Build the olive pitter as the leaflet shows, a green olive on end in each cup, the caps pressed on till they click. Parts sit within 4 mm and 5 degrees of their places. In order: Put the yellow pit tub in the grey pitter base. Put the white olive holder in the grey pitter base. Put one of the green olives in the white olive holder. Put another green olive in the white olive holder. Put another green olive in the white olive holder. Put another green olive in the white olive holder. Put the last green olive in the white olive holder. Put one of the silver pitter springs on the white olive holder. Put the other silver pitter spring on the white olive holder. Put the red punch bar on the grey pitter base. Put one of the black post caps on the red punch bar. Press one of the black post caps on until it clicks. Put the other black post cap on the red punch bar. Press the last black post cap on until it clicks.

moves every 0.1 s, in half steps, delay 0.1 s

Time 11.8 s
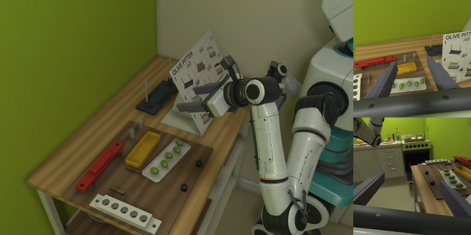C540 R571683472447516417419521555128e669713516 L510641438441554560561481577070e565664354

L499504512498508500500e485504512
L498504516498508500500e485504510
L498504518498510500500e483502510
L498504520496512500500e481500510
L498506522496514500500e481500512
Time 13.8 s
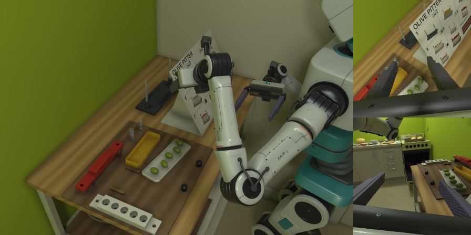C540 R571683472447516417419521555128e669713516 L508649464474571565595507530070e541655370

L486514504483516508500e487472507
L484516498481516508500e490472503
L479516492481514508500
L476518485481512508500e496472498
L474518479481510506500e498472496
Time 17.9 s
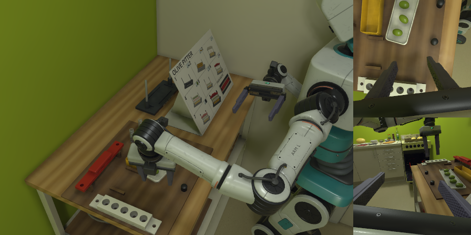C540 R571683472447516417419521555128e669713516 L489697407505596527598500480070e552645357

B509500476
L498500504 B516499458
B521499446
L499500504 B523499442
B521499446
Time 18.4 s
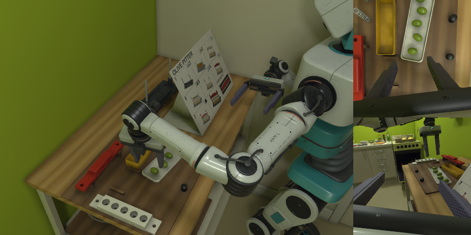C540 R569683485438516423426521564128e672713517 L480697430508596526595500469070e537645373

B517499457
B510500474
L501500496502500499500
L502500493
hold
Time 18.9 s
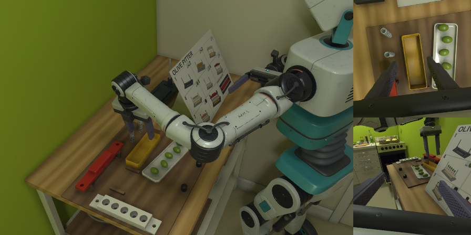C540 R569683501428516432436521574128e675713519 L472697459512596524590499456070e521644395

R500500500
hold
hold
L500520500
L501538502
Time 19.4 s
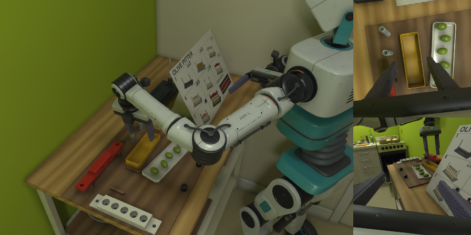C540 R569683500428516432435521573128e675713519 L473697457512596525590500457070e522645394

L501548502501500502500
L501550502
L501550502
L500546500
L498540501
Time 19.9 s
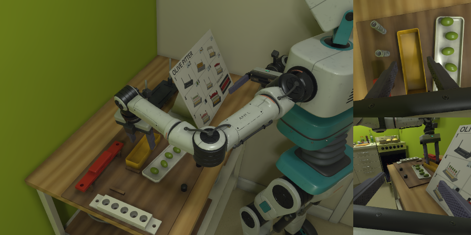C540 R569683500428516432435521573128e675713519 L473709458512596525590500457070e523645393

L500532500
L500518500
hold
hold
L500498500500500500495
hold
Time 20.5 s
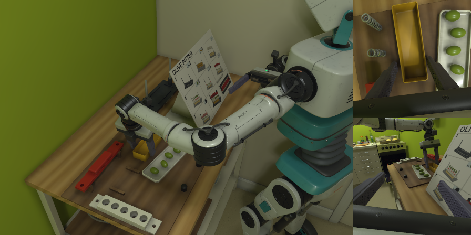C540 R569683500428516432435521573128e675713519 L473716458512596525590500457070e523645393

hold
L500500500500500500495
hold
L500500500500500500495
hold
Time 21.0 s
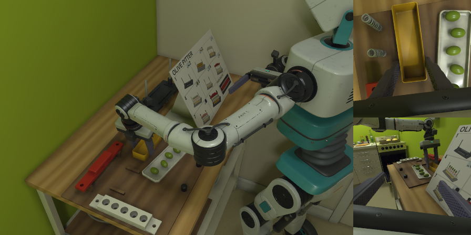C540 R569683500428516432435521573128e675713519 L473716458512596525590500457060e523645393

L500500500500500500495
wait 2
L501496502
L500476506
L503452518
L510436543500502500500
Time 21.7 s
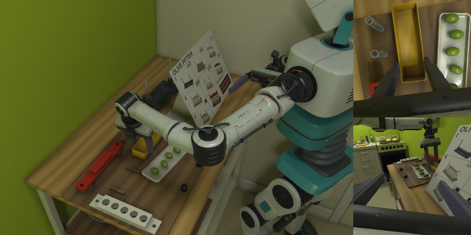C540 R569683500428516432435521573128e675713519 L473712459512596525590500457055e523644393

L515428569
L519428585500502500500
L519428591500504500500
L520428593
L520430595502504499500
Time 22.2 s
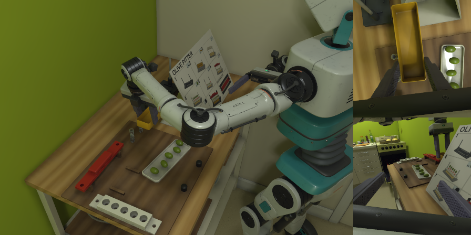C540 R569683500428516432435521573128e675713519 L478693480512596524589501454055e516637402

L518432596
L518436594500502500500
L518448587500502500500e483450570
L517462579502502499500
L513478563
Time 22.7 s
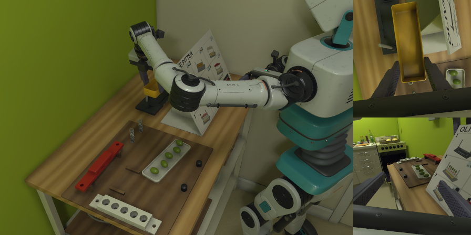C540 R569683500428516432435521573128e675713519 L483676505513596524588500452055e509623421

L509494546
L503500525
hold
hold
hold
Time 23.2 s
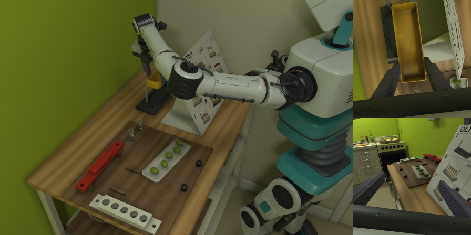C540 R569683500428516432435521573128e675713519 L484674514513596524588500452055e507619430

hold
hold
L500500523
L502500551
L501502578
L501504596502500499500
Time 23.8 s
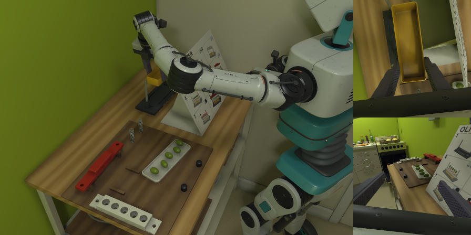C540 R569683500428516432435521573128e675713519 L485675521513596524588500452055e507618435

L502506602
L499510601e514494601
L500538579503498501500e511508575
L500568551e503526544
L498586522e496536517
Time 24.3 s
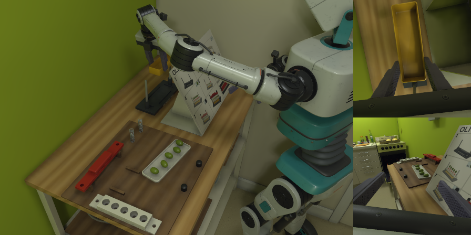C540 R569683500428516432435521573128e675713519 L485681546514596525588500452056e509617461

L498594507e494538507
L498594501e495534504
L500588500e496536501
L500574500e498532505
L499560498
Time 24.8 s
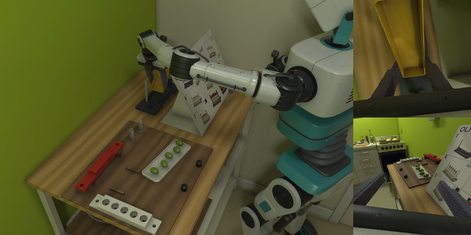C540 R569683500428516432435521573128e675713519 L485705548514596526588500452056e508627464

L500546500
L500534500
L499534498
L497528499
hold
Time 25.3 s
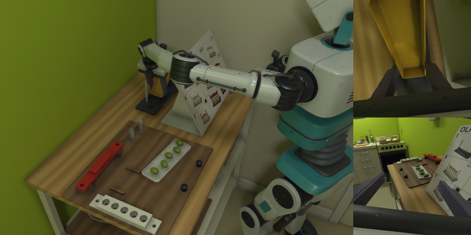C540 R569683500428516432435521573128e675713519 L485712548514595527588500453056e508632465

hold
L495496491
L493474486
L493438488
L496412489
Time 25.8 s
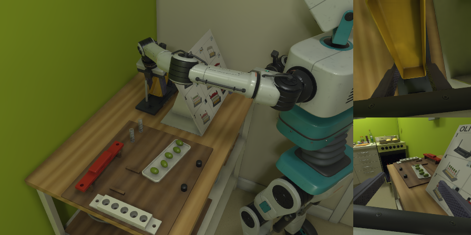C540 R569684500428516432435521573128e675713519 L484709546514596526588500453056e508631463

L497398491
L496392489
L492388484
L490394472496500501500e509452490
L481422443491500503500
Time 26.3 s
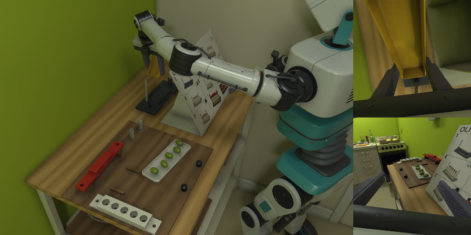C540 R569683500428516432435521573128e675713519 L482680542513596526588501453056e508620459

L470450415487500505500
L464476396483500506500
L462490392482500509500
L465500394480500510500
L468508392480500510500
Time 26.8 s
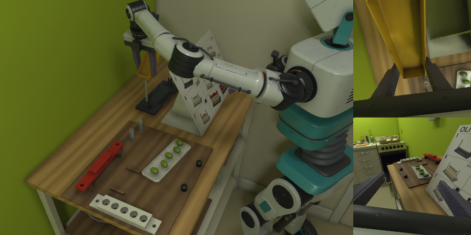C540 R569683500428516432435521573128e675713519 L473670517506599512588500453056e508614447

L472516391478500510500
L477522391476500511500e502506444
L482530396476500511500e504510443
L487534396477500513500
L491540397475498514500
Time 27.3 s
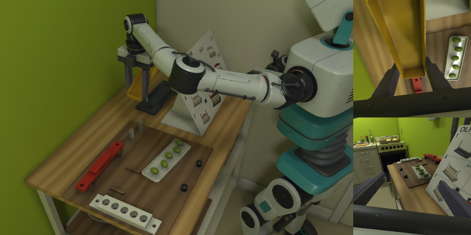C540 R569683500428516432435521573128e675713519 L467676487496600491588500453056e508616430

L495544400474498512500
L497546405474500512500
L499548404473500512500
L499550406473500514500
L501554410475498514500
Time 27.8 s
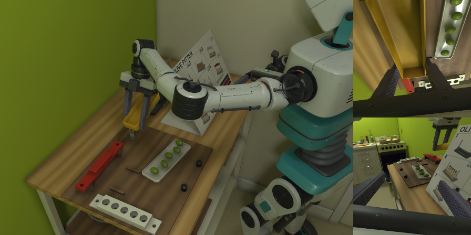C540 R569683500428516432435521573128e675713519 L465689460483593468588500453056e510626415

L499562430477498513500
L499570451478500510500e499524496
L499570479482500509500e491514516
L497564499488500507500e485506529
L498552505493500505500e487504528
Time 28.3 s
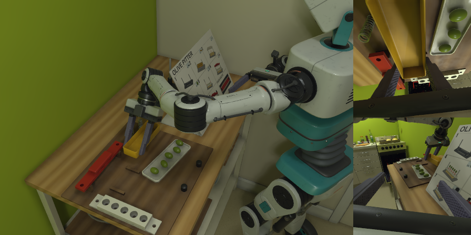C540 R569683500428516432435521573128e674714519 L465707446474582450589500454056e511633411

L500542504e493506515
L501536502500500500500
L500530500
L500518500
hold
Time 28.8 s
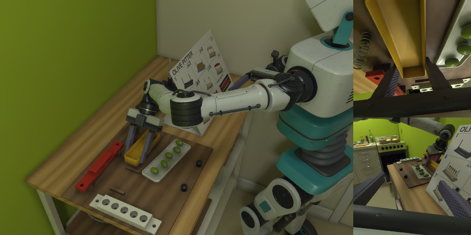C540 R569683500428516432435521573128e675713519 L465717446473581448589500454056e509635417

hold
hold
L500500500498502501514
hold
L499500498498500501500
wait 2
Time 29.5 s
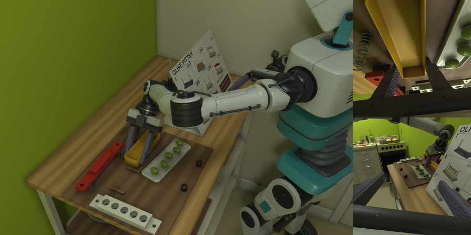C540 R569683500428516432435521573128e675713519 L465718446473581448589500454056e509635416

hold
L502500506506500498500
L505498513518500491500
L510498520534500483500
L514498527547500476500
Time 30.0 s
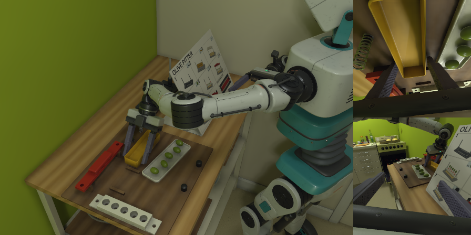C540 R569683500428516432435521573128e675713519 L465717448475585453589500454070e510635414

L518498532553500472500
L519498534557500470500
L517498534555500471500
L516498530549500476500
L512496526540500481500
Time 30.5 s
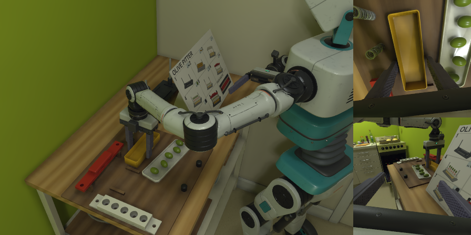C540 R569683500428516432435521573128e675713519 L470717456500600500589500454070e518639399

L509496518530500484500
L504498511519500489500
L502502506
hold
L502500499
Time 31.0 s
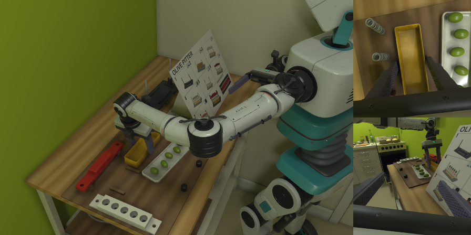C540 R569683500428516432435521573128e675713519 L472716461513596525589500454070e520640396

hold
L499500498500500500495
hold
L500500500
hold
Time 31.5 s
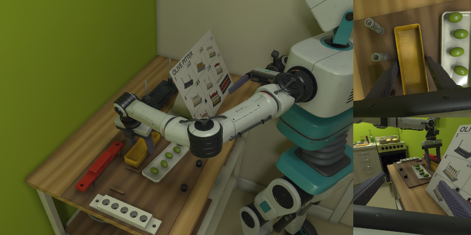C540 R569683500428516432435521573128e675713519 L472716460513596525589500454065e520640396

L500500500500500500495
hold
L500500500500500500495
hold
L500500500500500500495
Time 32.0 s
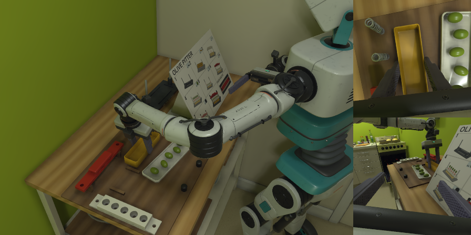C540 R569683500428516432435521573128e675713519 L472716461513596525589500454056e520640396

hold
L501488502
L502464506
L506438521
L510422545
L514416567
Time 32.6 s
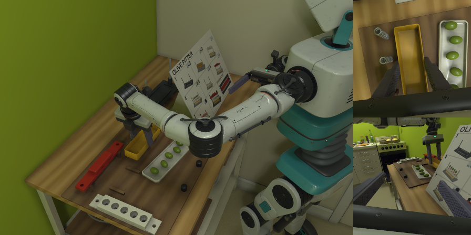C540 R569683500428516432435521573128e675713519 L473706464512596525589500454055e520640396

L517420581500502500500
L520426589
L522432594
L522436599500502500500e471458566
L522440599e475450571
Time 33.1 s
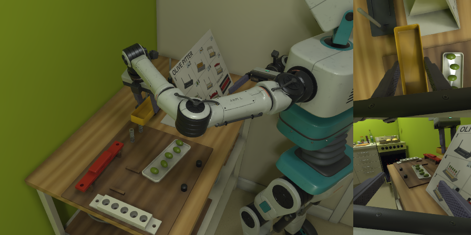C540 R569683500428516432435521573128e675713519 L478686488513596524588500453055e513634408

L520448595e481456569
L517460585
L516476571502502499500
L512490555
L507496536
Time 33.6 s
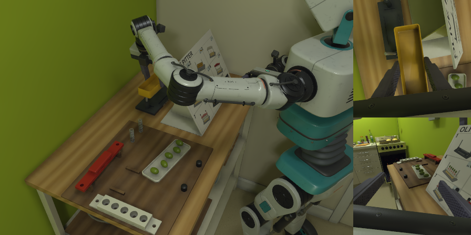C540 R569683500428516432435521573128e675713519 L484675511513596524588500452055e507623427

L503500514
hold
hold
hold
L500500523
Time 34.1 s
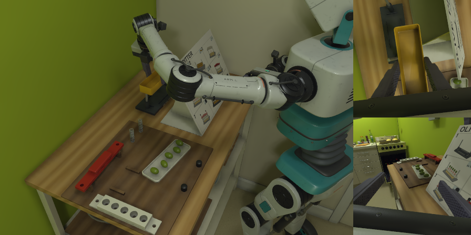C540 R569683500428516432435521573128e675713519 L484675514513596524588500452055e507622430

L500502551
L501502578
L501502596
L502504602
L501510600
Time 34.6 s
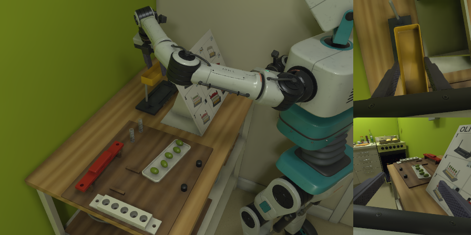C540 R569683500428516432435521573128e675713519 L484675533514596524587499452055e507619446

L501538578
L499568549503498501500e505522543
L498586522e499526513
L498590507e494536500
L498592501e494538500
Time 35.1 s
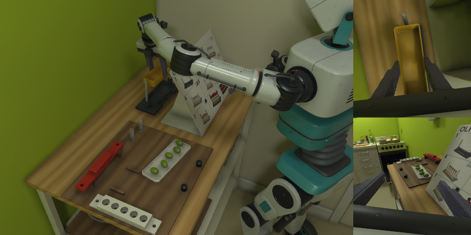C540 R569683500428516432435521573128e675713519 L485691548513596524588500452055e509623464

L500588500
L500574500
L499558498
L500542500
L500532500
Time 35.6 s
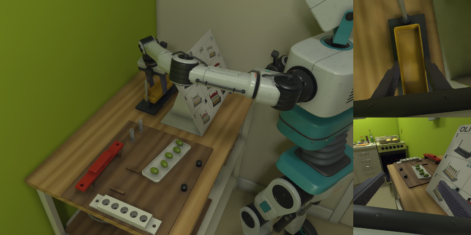C540 R569683500428516432435521573128e675713519 L485710548513596525588500452055e508633465

L500518500
hold
hold
L500502500500500500515
hold
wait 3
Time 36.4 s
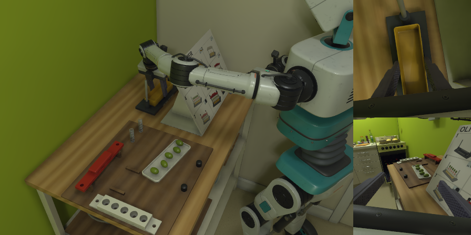C540 R569683500428516432435521573128e675713519 L485715548513596525588500452055e508635465

hold
L499486498
L497462499
L489446483
L475444450
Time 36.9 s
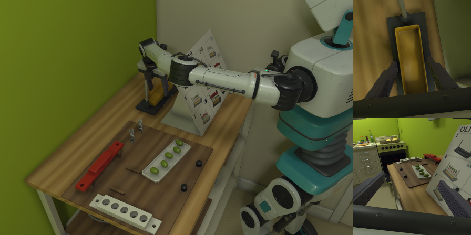C540 R569683500428516432435521573128e675713519 L484711548513596525588500452070e508633464

L464452421498496501500
L463466405497488499500
L469480399496480500500
L474490396494476500500
L479494399495472498500
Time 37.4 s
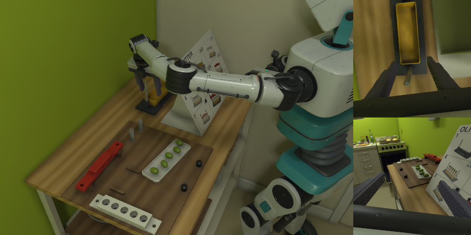C540 R569683500428516432435521573128e675713519 L476700527511596524592500460070e505628445

L481498398495468498500
L482500400494468500500
L485502401494468500500
L486502400496466500500
L486502400496466501500
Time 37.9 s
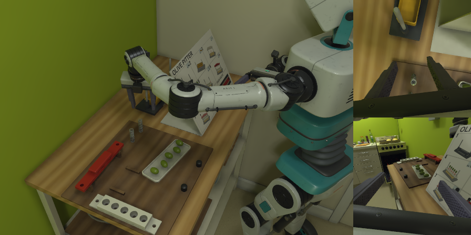C540 R569683500428516432435521573128e675713519 L471699498504597522599499489070e508631420

L485502401496466501500
L485502401496466500500
L485502403496468501500
L487502402498468501500e539530445
L486502400498466501500e542534446
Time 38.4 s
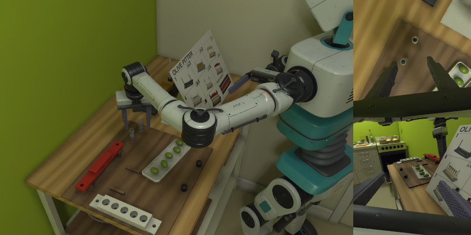C540 R569683500428516432435521573128e675713519 L467700471496598519598500522070e517638400

L485502401499466503500e542536452
L485502401499466503500
L486502400501466502500
L486502400501466502500
L485502401501466502500
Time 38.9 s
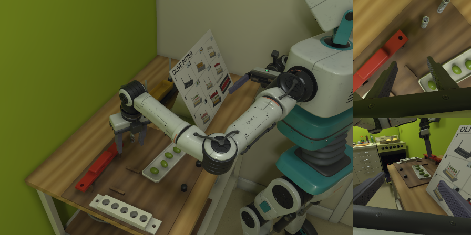C540 R569683500428516432435521573128e675713519 L463700443488598517585502552070e529647386

L485502401501466502500e536522476
L485502401501466504500e535522479
L485502401501466504500e533514479
L487502402501468504500e530512483
L487504409503470503500e525510486
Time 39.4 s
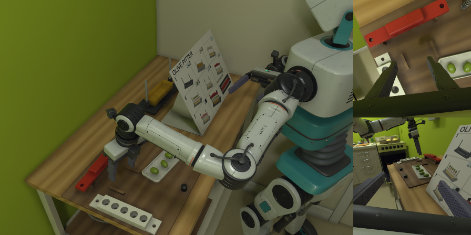C540 R569683500428516432435521573128e675713519 L458700415480597514564502577070e540652379

L487508419503474503500e520510490
L490514440501480504500
L494518460501486504500
L495516476501492502500
L498508490500496500500
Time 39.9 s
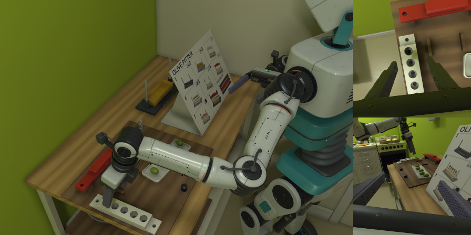C540 R569683500428516432435521573128e675713519 L456703397475596512546501589070e545655376

hold
hold
L501516502502500499490
L503534501504498499500
L503544501
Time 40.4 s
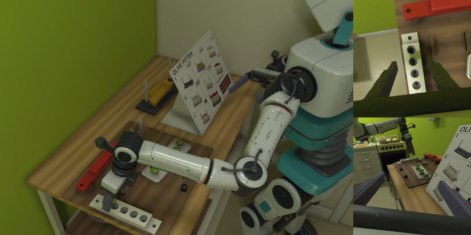C540 R569683500428516432435521573128e675713519 L456706395475596512543500590070e546655376

L501546502e503516503
L500542500e501516504
L500534500e499510503
L500518500
L500504500500500500500
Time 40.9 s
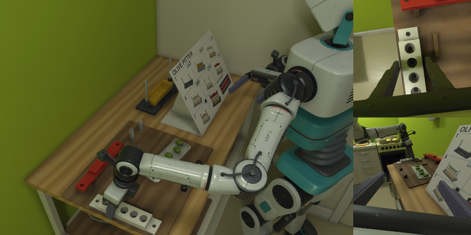C540 R569683500428516432435521573128e675713519 L456717395475596513543499590060e547658377

hold
hold
L500500500500500500479
hold
hold
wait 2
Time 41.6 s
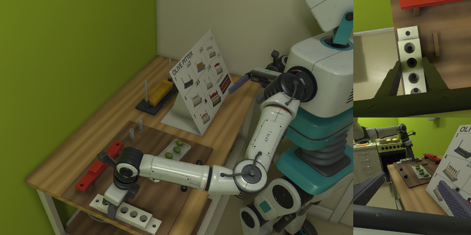C540 R569683500428516432435521573128e675713519 L456718395475596513543499590048e547658377

hold
L500496500
L501476502
L502452510500504500500
L506436534499512498500e486484503
L513430557497520497500e481486507
L518440577495528498500
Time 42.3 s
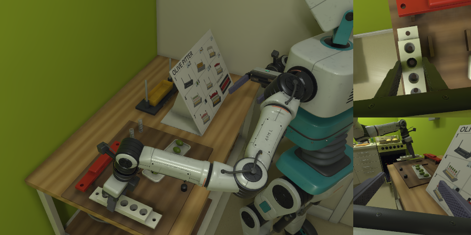C540 R569683500428516432435521573128e675713519 L457709398476596514546499589048e546656376

L520454589497532497500
L522462594496534495500
L522468594496534495500e466486519
L523472596497534497500
L523472596499534498500
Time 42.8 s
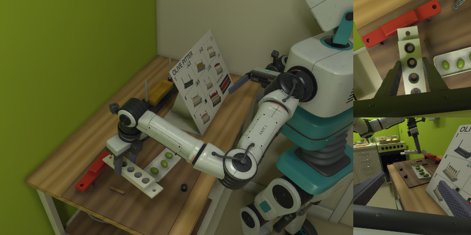C540 R569683500428516432435521573128e675713519 L462696422483597515570501571048e538651380

L523472596499534498500
L523472596499534496500
L523472596499534496500
L521472597501534497500
L521470597502534499500
